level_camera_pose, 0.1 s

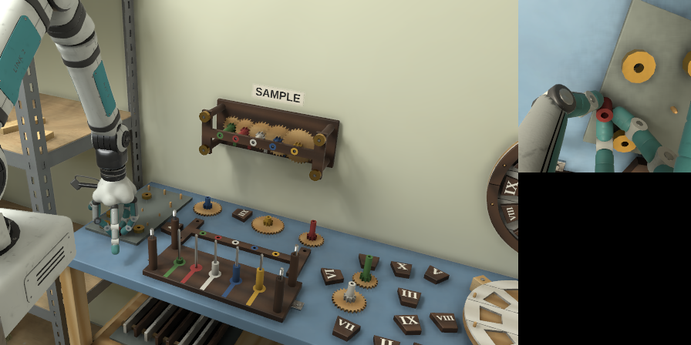R -324 659 1013, 0 100 0, 85 0 52, 14, tips 0 -16 147, 113 -37 129, 8 12 147, -9 12 147, -113 -37 129. Base. Camera 688, 3 43 90, 100 -6 0
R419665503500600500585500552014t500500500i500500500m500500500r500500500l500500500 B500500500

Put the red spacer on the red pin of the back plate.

R419665503500600500585500552000t500504500m498496500r502496500
